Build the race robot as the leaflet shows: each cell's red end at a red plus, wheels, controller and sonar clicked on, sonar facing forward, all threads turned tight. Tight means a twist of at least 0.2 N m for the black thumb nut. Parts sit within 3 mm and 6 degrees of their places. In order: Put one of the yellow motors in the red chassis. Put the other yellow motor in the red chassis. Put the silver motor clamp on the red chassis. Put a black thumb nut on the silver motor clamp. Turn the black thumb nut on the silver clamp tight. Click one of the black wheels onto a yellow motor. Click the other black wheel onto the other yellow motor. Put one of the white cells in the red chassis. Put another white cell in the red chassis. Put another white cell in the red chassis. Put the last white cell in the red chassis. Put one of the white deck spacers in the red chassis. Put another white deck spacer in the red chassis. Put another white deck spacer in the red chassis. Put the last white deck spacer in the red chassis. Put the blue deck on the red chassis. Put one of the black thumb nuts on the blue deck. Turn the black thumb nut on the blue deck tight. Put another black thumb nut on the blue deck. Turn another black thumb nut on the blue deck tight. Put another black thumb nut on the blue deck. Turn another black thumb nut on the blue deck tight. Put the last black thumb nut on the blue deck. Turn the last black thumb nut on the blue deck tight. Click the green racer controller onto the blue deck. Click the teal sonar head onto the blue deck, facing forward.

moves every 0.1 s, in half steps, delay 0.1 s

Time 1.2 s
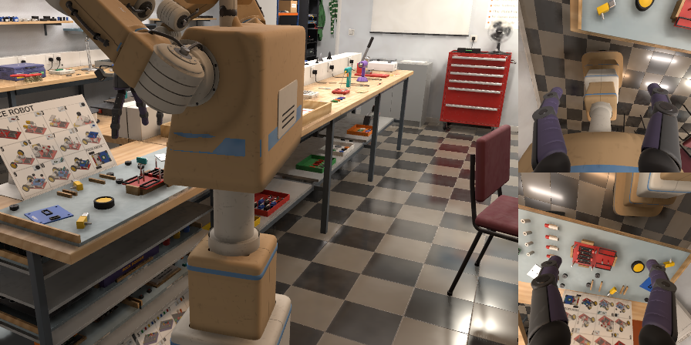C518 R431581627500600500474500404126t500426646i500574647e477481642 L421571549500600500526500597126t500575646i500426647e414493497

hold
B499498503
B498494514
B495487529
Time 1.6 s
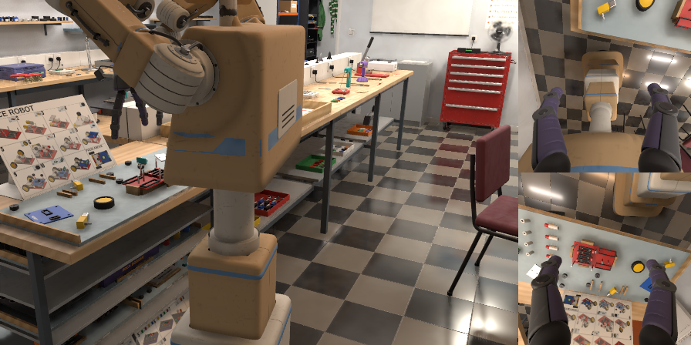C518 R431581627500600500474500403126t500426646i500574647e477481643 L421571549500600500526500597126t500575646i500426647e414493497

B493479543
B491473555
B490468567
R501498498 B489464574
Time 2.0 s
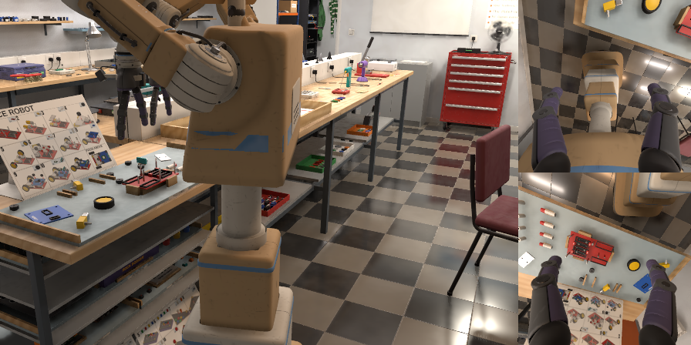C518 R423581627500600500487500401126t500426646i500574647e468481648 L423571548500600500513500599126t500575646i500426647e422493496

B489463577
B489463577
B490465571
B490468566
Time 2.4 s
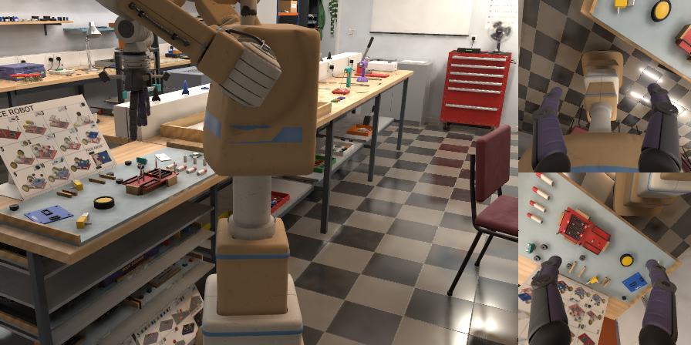C518 R410581625500600500509500400126t500426646i500574647e450481654 L427571548500600500491500600126t500575646i500426647e436493496

B492474554
B493480542
B495487527
B498494512
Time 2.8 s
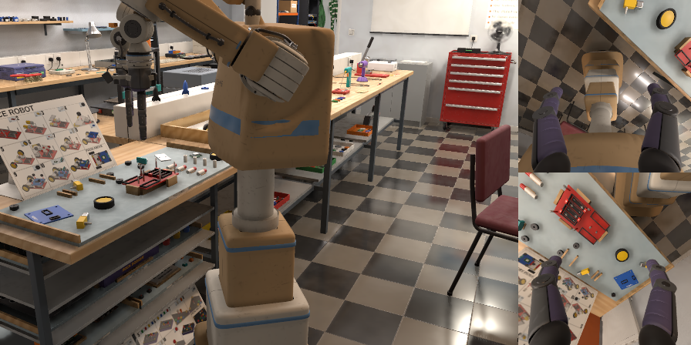C518 R401581621500600500523500403126t500426646i500574647e435481656 L429571548500600500477500597126t500575646i500426647e447493497

hold
hold
hold
hold
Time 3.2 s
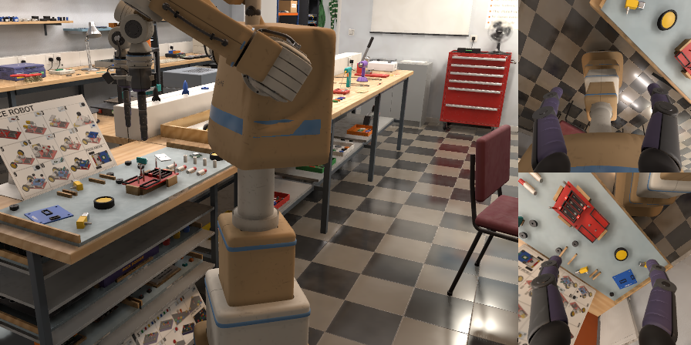C518 R400581621500600500524500403126t500426646i500574647e433481656 L429571547500600500476500597126t500575646i500426647e449493498

L507498477e501492480
L511498452e504482453
L515498422e513470428
L518500404e524464415
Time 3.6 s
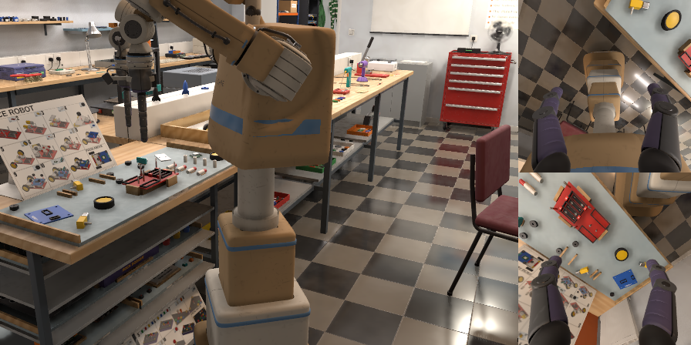C518 R401581621500600500524500403126t500426646i500574647e433481657 L430571542500600500476500597126t500575646i500426647e449491494

L521500394e525472407
L524498393
L523498395
L521500394
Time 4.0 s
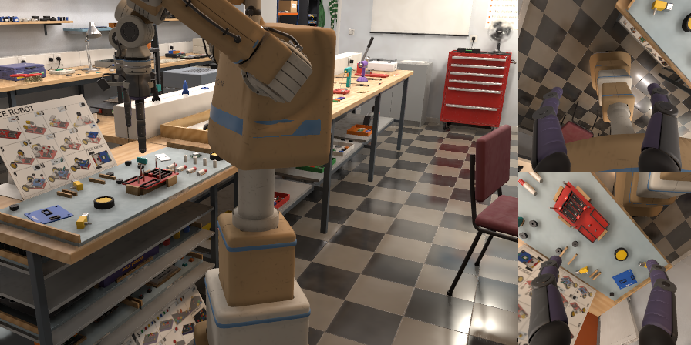C518 R401581621500600500524500403126t500426646i500574647e433481657 L434572521499600500476500597126t500575646i500426647e454486474

L521500394
L520500391
L521500394e550504420
L521500394e561494430
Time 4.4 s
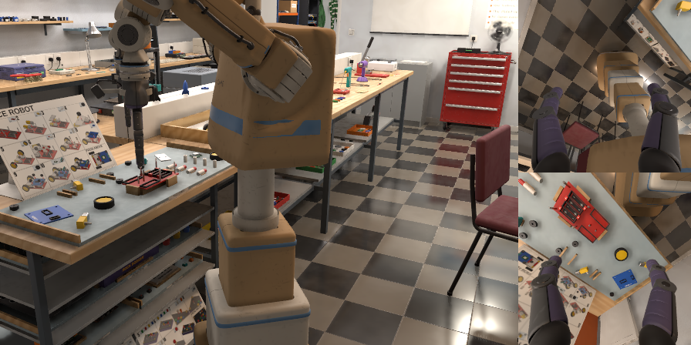C518 R401581621500600500524500403126t500426646i500574647e433481657 L438572499499600500476500597126t500575646i500426647e461487455

L521498394e566498433
L520498396e563510436
L520500400e562510446
L518500404e561504457
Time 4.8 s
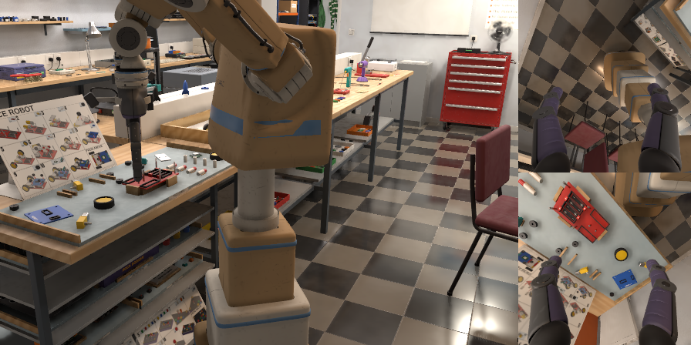C518 R401581621500600500524500403126t500426646i500574647e433482657 L442573478500600501476499597126t500575646i500426647e475488439

L515498422e548506468
L512498446e530508477
L507498474
hold
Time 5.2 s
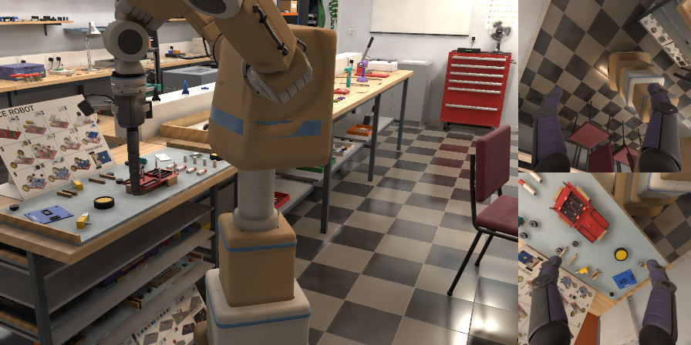C518 R401581621500600500524500403126t500426646i500574647e433482657 L444573463500600500476500597126t500575646i500426647e486489432

L502498501
hold
hold
hold
L504496500
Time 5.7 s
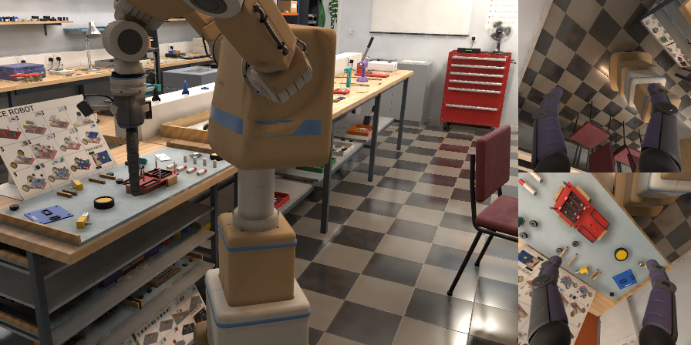C518 R401581621500600500524500403126t500426646i500574647e433481657 L444573463500600500476500597126t500575646i500426647e486489431

L506494501
hold
hold
L502498501
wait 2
R502496505499502502500
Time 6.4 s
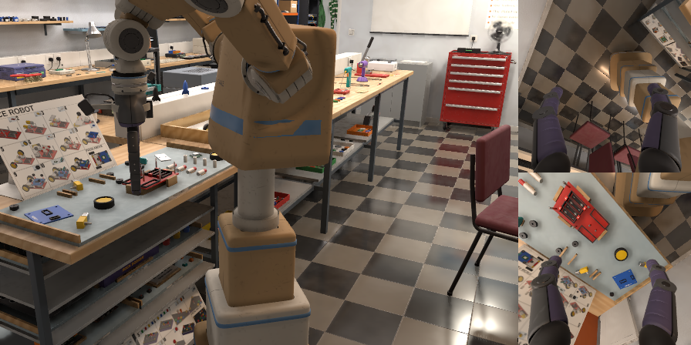C518 R401581621500600500524500403126t500426646i500574647e433481657 L445572463500600500476500597126t500575646i500426647e486489431

R499492515499506502500
R494488529500512504500
R491486540499516506500e522498523
R492484550496520507500e531498532
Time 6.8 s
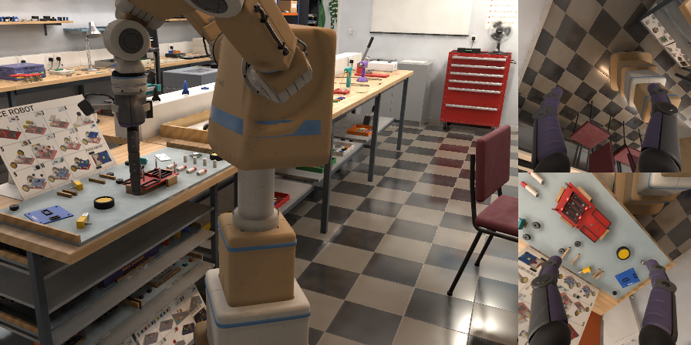C518 R400580624499600500520500402126t500426646i500574647e435482659 L445572463500600500476500597126t500575646i500426647e486489431

R495484558495524509500e538502540
R497486566494528508500e543508547
R502490571491532509500e548516552
R507496569489534508500e552524556
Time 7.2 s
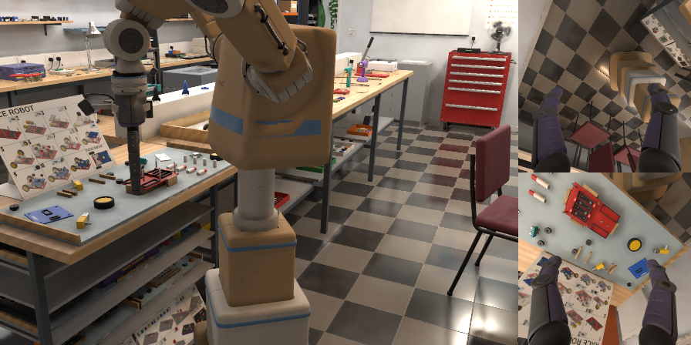C518 R398577635493600496503497400126t500426646i500574647e443482668 L445572463500600500476500597126t500575646i500426647e486489431

R513504565487534507500e553534559
R520514558482534504500e553546559
R525526542479532501500e548556556
R527538525478528500500e540568552
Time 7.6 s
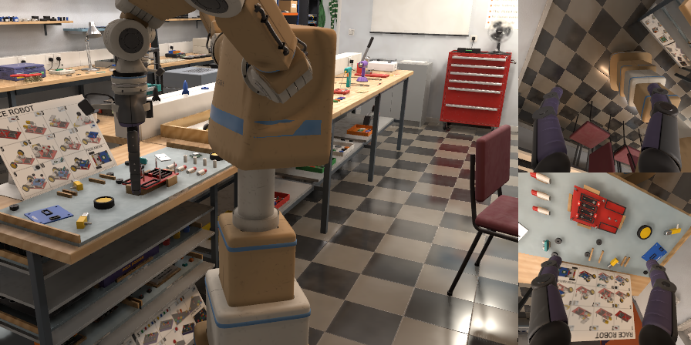C518 R400579648487598488480485403126t500426646i500574647e455489681 L445572463500600500476500597126t500575646i500426647e486489431

R527548505475524496500e531582550
R527554482474518493500e517588540
R526560459471512492500e504596531
R523558438473504491500e489596521
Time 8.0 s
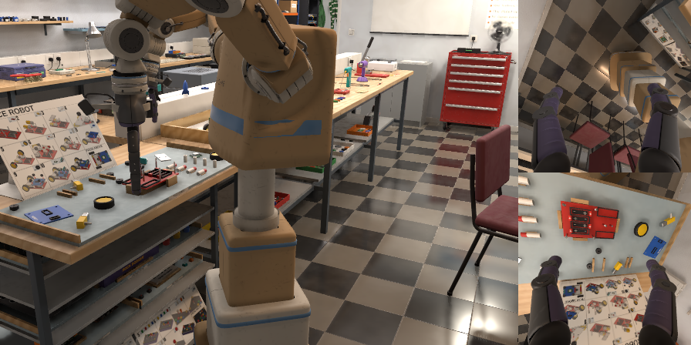C518 R405588650486595472463469412126t500426646i500574647e462506691 L445572463500600500476500597126t500575646i500426647e486489431

R519554420476496490500e471596512
R517548405478488491500e454594501
R514538399482482491500
R516528396486476493500e432566479
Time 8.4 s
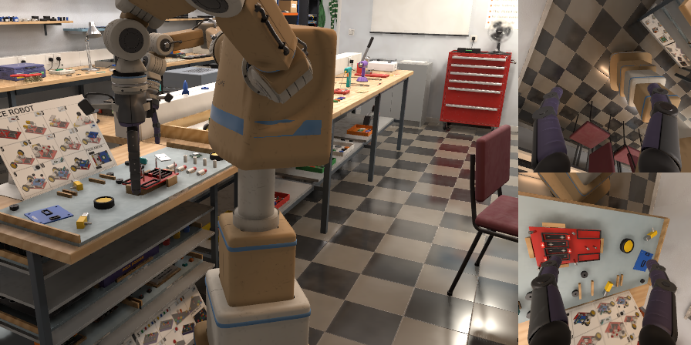C518 R408600634493589455462456419126t500426646i500574647e458525694 L444572463500600500476500597126t500575646i500426647e486489431

R517522401492472494500e426548469
R516514409499468497500e422530460
R514510424506466501500e418514453
R513506439512466504500e420494450
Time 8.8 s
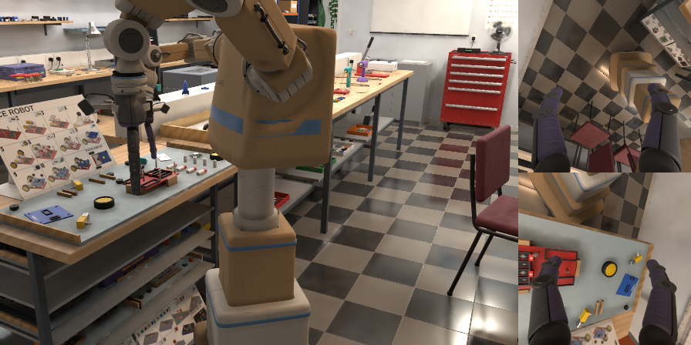C518 R411605614506586450476453415126t500426646i500574647e443535688 L444572463500600499476501597126t500575646i500426647e486489431

R507504456517468506500e422476446
R502500474520470508500e431468446
R497498489524472510500e440458446
R489496503526476511500e450452449
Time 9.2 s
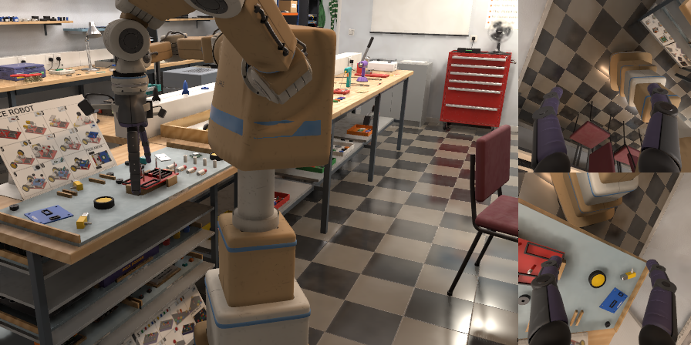C518 R413607605513592462498462408126t500426646i500574647e429532677 L444572463500600499476501597126t500575646i500426647e486489431

R484492514527480514500e460448450
R482488522527482514500e468448452
R480486526527484514500e474448455
R477484527525488513500e480450460
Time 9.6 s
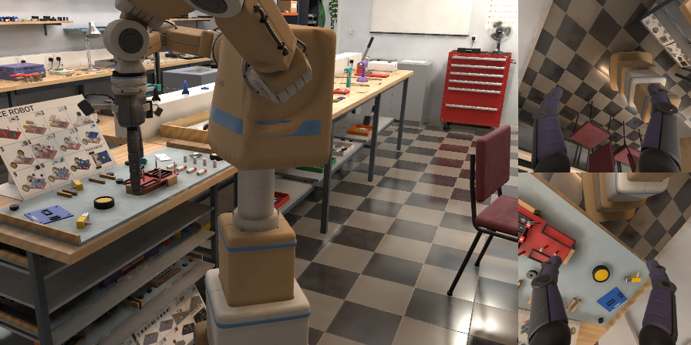C518 R409606607510598481515480403126t500426646i500574647e421522668 L444572463500600499476501597126t500575646i500426647e486489431

R480484526521492511500e486462470
R484486523515494510500e492468476
R488488519512496508500e495474479
R492490512509498505500
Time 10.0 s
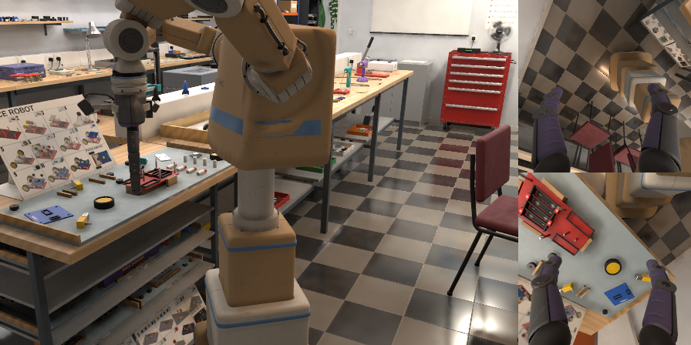C518 R404604613502600496523496403126t500426646i500574647e418513662 L444572463500600500476500597126t500575646i500426647e486489431

R497494505
hold
hold
hold
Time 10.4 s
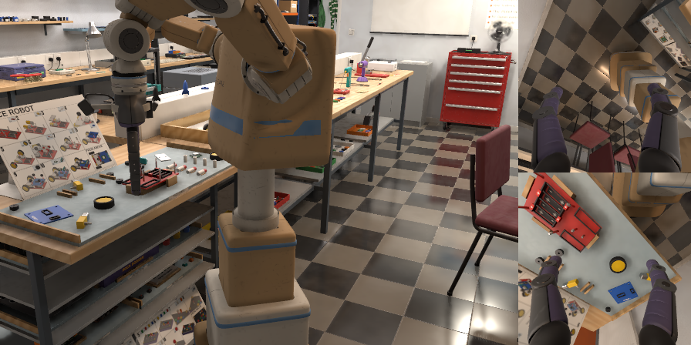C518 R403603615500600500523500403126t500426646i500574647e418511661 L444572463500600500476500597126t500575646i500426647e486489431

hold
hold
R504496500
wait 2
Rt500501500i500499500
R500498496499496502500t500512500i500488500
R498502490499490502500
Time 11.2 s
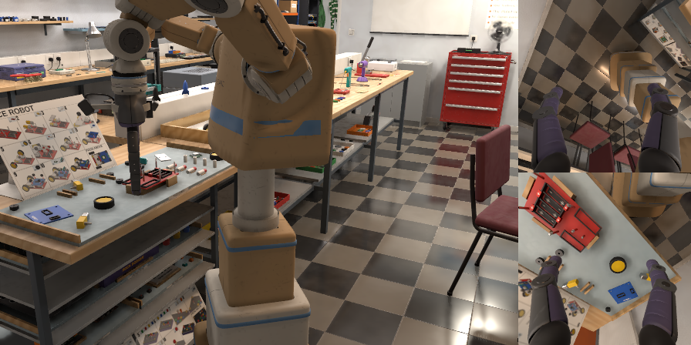C518 R403603615500600500524500403126t500426646i500574647e418511661 L445572463500600500476500597126t500575646i500426647e486489431

R495504484500486500500t500511499i500489499
R494506481500486500500t500507499i500490499
R491508478500482500500t500506500i500489500
R489510474500480500500t500505500i500488500
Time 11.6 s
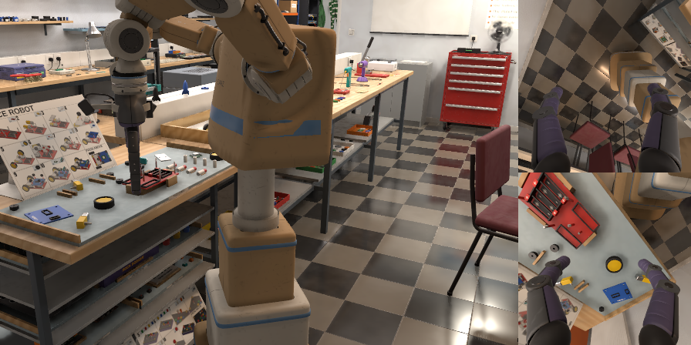C518 R402604612500600500531500405103t500440646i500559647e416511658 L444572463500600500476500597126t500575646i500426647e486489431

R489510469500476500500t500506500i500488500
R488512467499474502500t500507500i500488500
R486512466499472502500t500508500i500488500
R486514466499472502500t500508500i500488500
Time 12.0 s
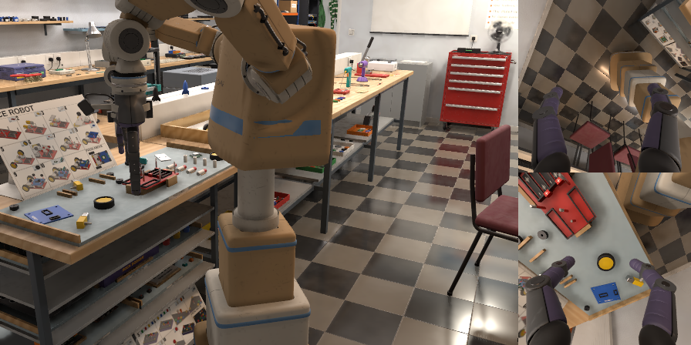C518 R399607606500600500546500411081t500447646i500545646e412512652 L444572463500600500476500597126t500575646i500426647e486489431

R484514465499472502500t500508500i500488500
R486514466500472500500t500508500i500488500
R486512466500472500500t500508500i500489500
R486512466499472502500t500511500i500495500
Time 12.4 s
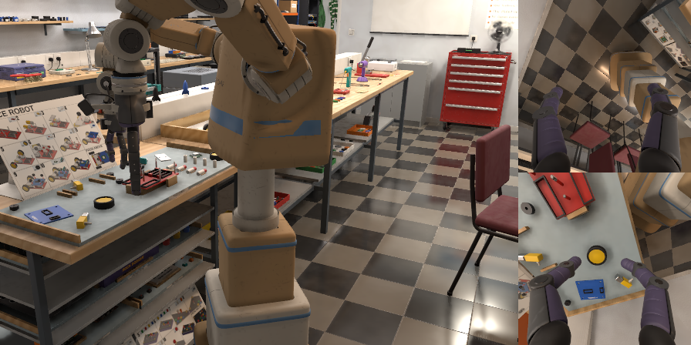C518 R396610598500600500563500423058t500457646i500531647e409514644 L445572463500600500476500597126t500575646i500426647e487489431

R486514466499472502500t500512500i500496500e490504459
R483514467499472502500t500512500i500498500e491504452
R483512467499472502500t500503500i500494499
R486512466499472502500t500513496i500477492
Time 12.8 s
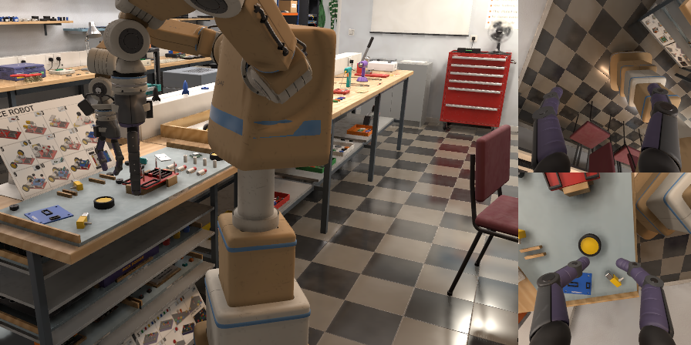C518 R392613591500600500578500437038t500471646i500525647e407515635 L445572463500600500476500597126t500575646i500426647e487489431

R486514466499472502500t500505499i500493498
R485514468500472500500t500516495i500482493
R485514468500472500500t500497502i500513504
R487514469499472502500
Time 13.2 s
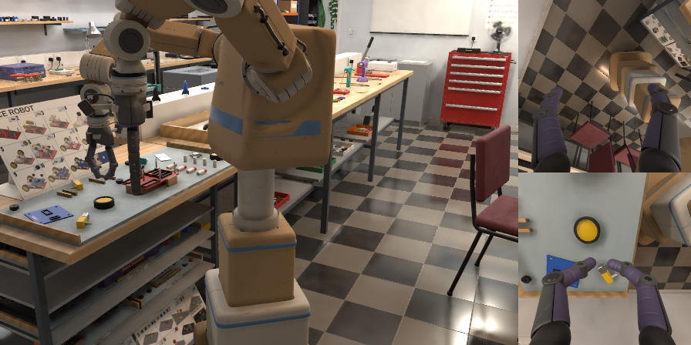C518 R389617584500600500589500454014t500480644i500511643e406517627 L445572463500600500476500597126t500575646i500426647e487489431

R488512467499472502500i500515505
R486512466499472502500
R483514467499472502500
R485514468499472502500
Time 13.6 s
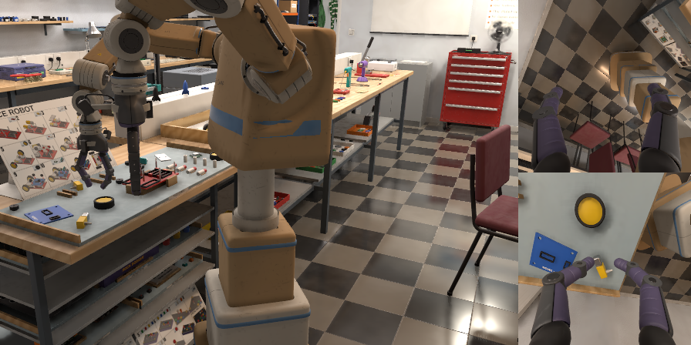C518 R385620577500600500596500472030t500476646i500523647e406520618 L445572463500600500476500597126t500575646i500426647e487489431

R485512468499474502500
R486512470500474500500e502524461
R489510474500478500500
R491508478499480502500
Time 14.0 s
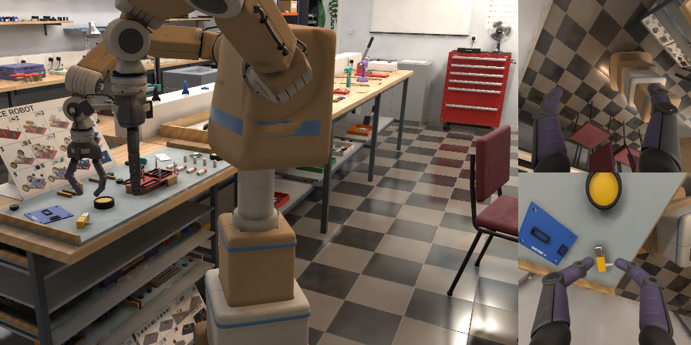C518 R382623570500600500600500491031t500476646i500523647e406523610 L445573463500600500476500597126t500575646i500426647e487489431

R491508482499484502500
R494506486499486502500
R495502488499488502500
R497502492499492502500
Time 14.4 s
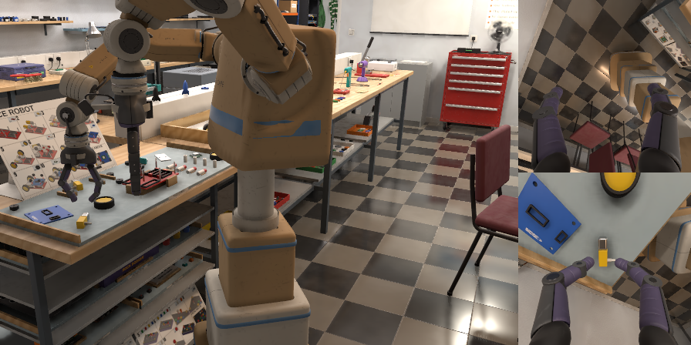C518 R380625565500600500600500504031t500476646i500523647e408526604 L445573463500600500476500597126t500575646i500426647e487489431

R499500497500496500500
R502498501
hold
hold
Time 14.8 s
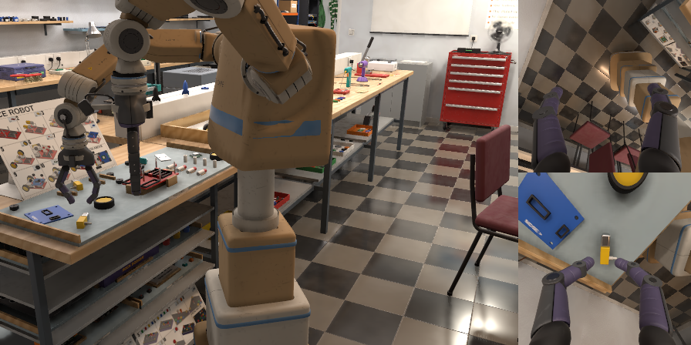C518 R379626564500600500600500508031t500476646i500523647e408526602 L445573463500600500476500597126t500575646i500426647e487489431

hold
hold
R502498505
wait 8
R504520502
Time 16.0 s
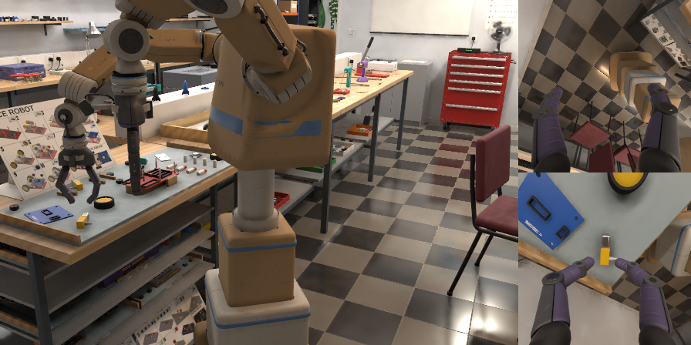C518 R379626564500600500600500507031t500476646i500523647e408526602 L445573463500600500476500597126t500575646i500426647e487489431

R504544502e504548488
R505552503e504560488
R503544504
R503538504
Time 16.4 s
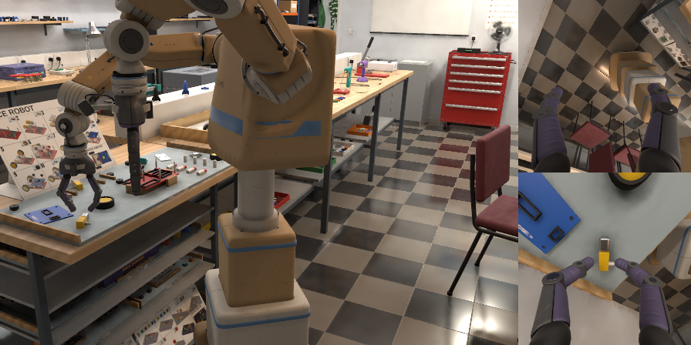C518 R379633564500600500600500507031t500476646i500523647e408533601 L445573463500600500476500597126t500575646i500426647e487489431

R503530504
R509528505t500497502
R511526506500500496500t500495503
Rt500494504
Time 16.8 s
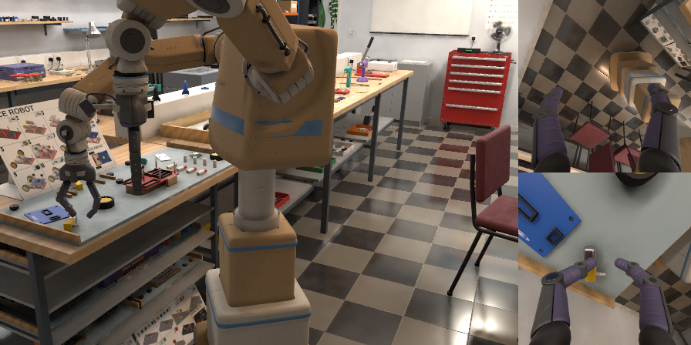C518 R378636564497600500600503507027t500480643i500523647e409537600 L445572463500600500476500597126t500575646i500426647e486489431

Rt500493505
R513522505t500491506
R513506505t500490506
R513490505t500488506
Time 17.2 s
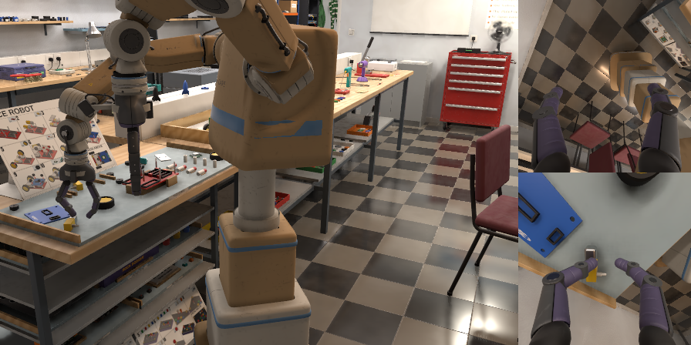C518 R378636564497600500600503507026t500481643i500523647e409537601 L445573463500600500476500597126t500575646i500426647e486489432

R511470506t500489505
R506452505
R504446502t500502499
R504454502t500506497
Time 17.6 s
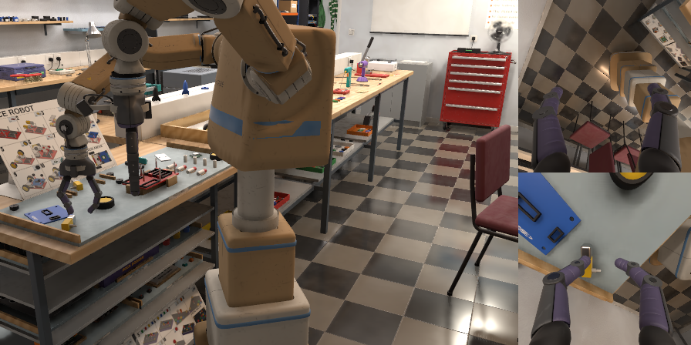C518 R379631564499600500600501507038t500469649i500523647e408533603 L444573463500600500476500597126t500575646i500426647e486489431

R504472502500500500500t500506497
hold
hold
hold
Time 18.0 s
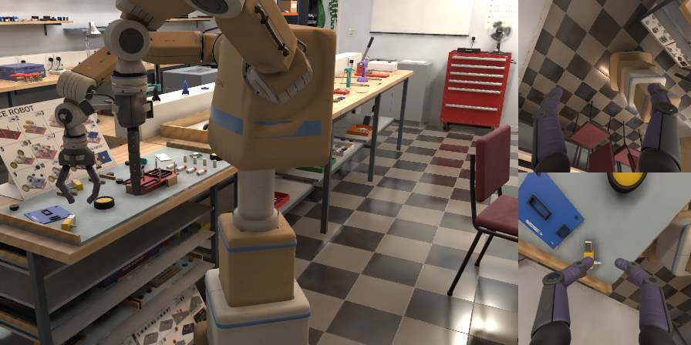C518 R379625564499600500600501507031t500475646i500523647e408529604 L445572463500600500476500597126t500575646i500426647e487489431

hold
hold
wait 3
R504482500
R506468497
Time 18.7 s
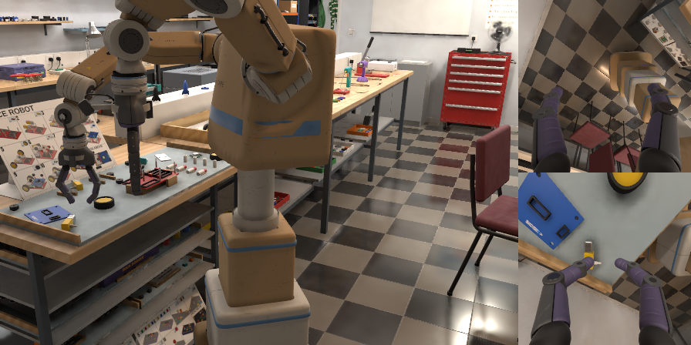C518 R379625564499600500600501507031t500476646i500523647e408529603 L445572463500600500476500597126t500575646i500426647e487489431

R506460497
R508466497
R504478500
hold
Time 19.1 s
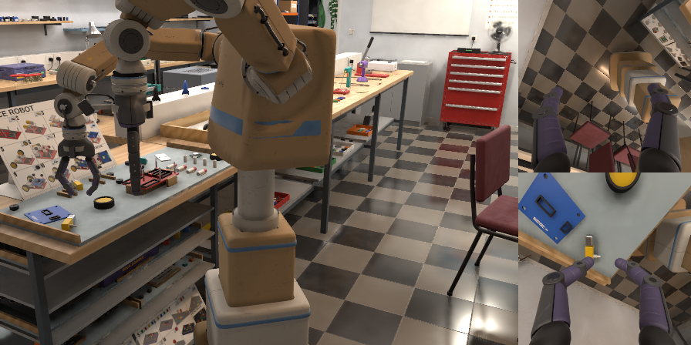C518 R380619563499600500600501507031t500476646i500523647e408524604 L445572463500600500476500597126t500575646i500426647e487489431

R503496504
hold
hold
hold
B506507492
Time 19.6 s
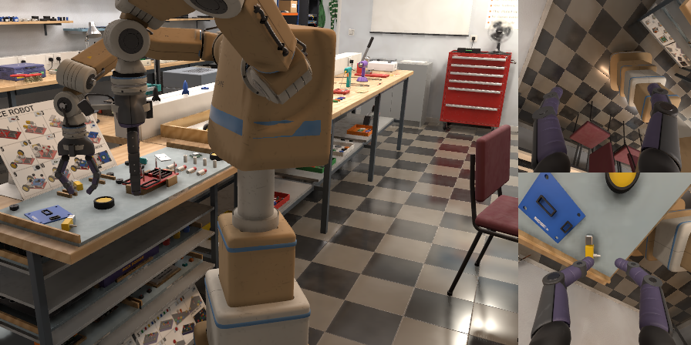C518 R380618563499600500600501507031t500476646i500523647e408524604 L445573463500600500476500597126t500575646i500426647e487489431

B516518477
B526529462
B531535454
B532537452
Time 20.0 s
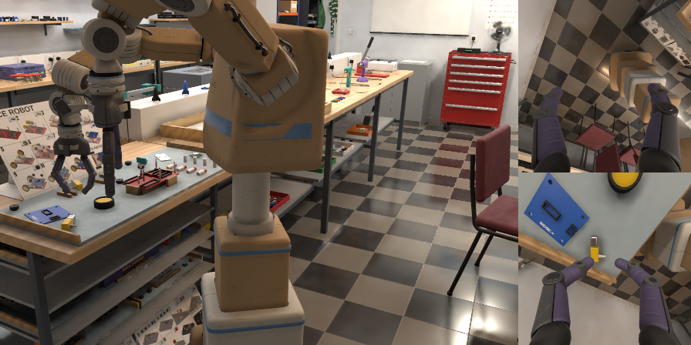C518 R376618562499600500600501500031t500476646i500523647e407524601 L433572458500600499483501599126t500575646i500426647e475489425

B528533458
B520522471
hold
hold
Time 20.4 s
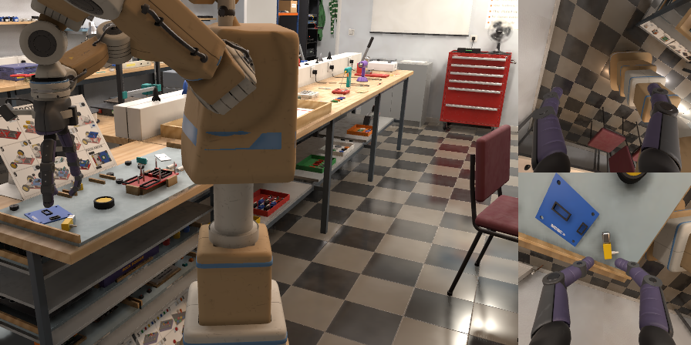C518 R369618560499600500599501490031t500476646i500523647e404524598 L415573451500600500493500600126t500575646i500426647e453489414

hold
hold
hold
hold
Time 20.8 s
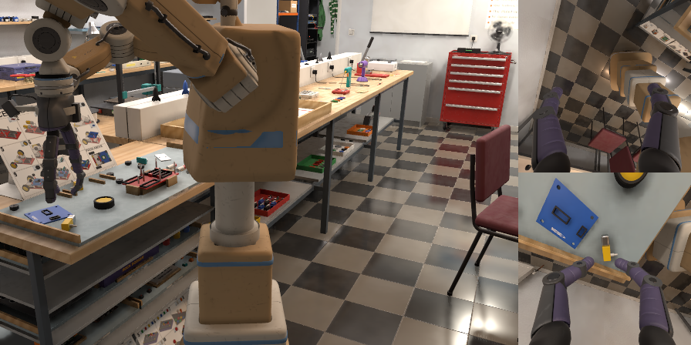C518 R370618562499600500599501489031t500476646i500523647e404524598 L416572452500600500493500600126t500575646i500426647e452489413

hold
hold
hold
hold
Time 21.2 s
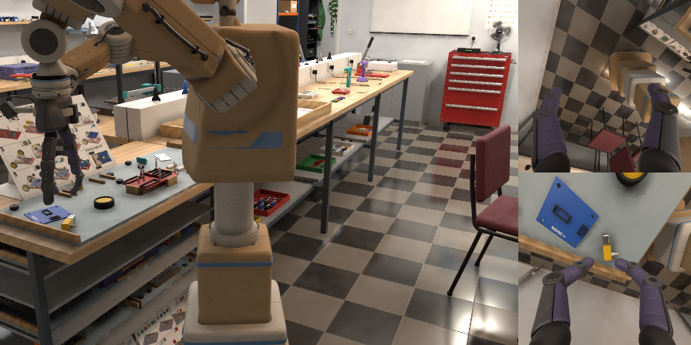C518 R370618561499600500599501490031t500476646i500523647e404524597 L416572452500600500493500600126t500575646i500426647e452489413

R505514498500490500500
R506530497500482500500
R507538495500478500500
R506532497500482500500
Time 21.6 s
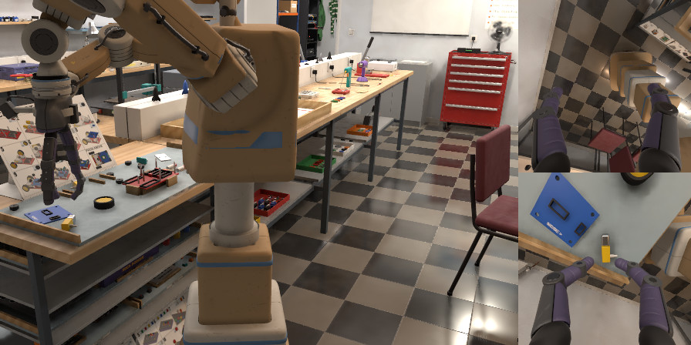C518 R370622561500600500600500497031t500476646i500523647e404526596 L416573452500600500493500600126t500575646i500426647e452489413

R507520499500488500500
hold
hold
hold
hold
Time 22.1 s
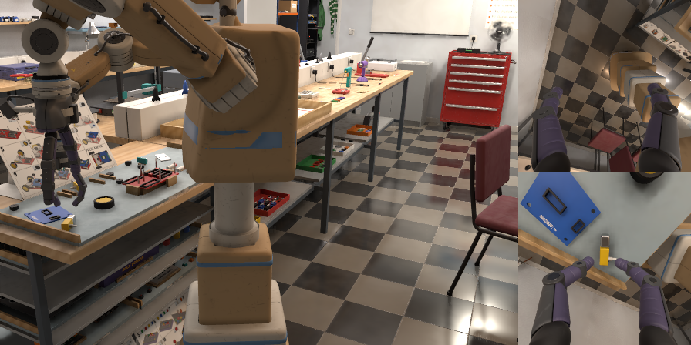C518 R371626560500600500600500505031t500476646i500523647e404528595 L416572452500600500493500600126t500575646i500426647e452489413

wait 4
R504520502
R504542502498500499500
R504552502
R501546503
